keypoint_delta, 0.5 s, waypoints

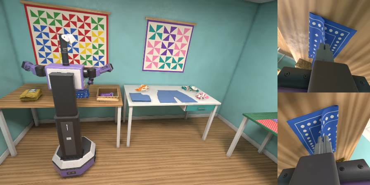R -668 766 1777, -32 89 -31, 18 -27 -95, 2. L -996 757 1734, 42 89 -17, -18 27 95, 2. Base. Camera 881, 4 39 92, 100 -9 0

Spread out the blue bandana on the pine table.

R490545549509496478503494487 L493549554496500482505490478 B500500500
